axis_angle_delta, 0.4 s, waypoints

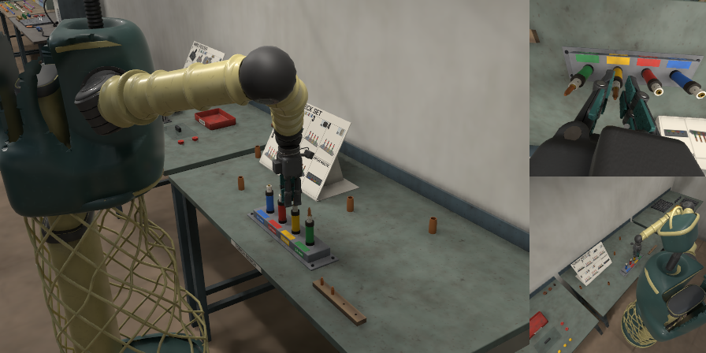R 551 -182 157, 0 0 -100, -11 99 0, 21. Base. Camera 252 -1682 957, 13 89 -43, 98 -17 -5

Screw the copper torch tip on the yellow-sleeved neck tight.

position: 0.4 -0.8 -0.1; rotation: 0.00 0.00 1.00 45.5
base: 0.0 0.0 -0.1
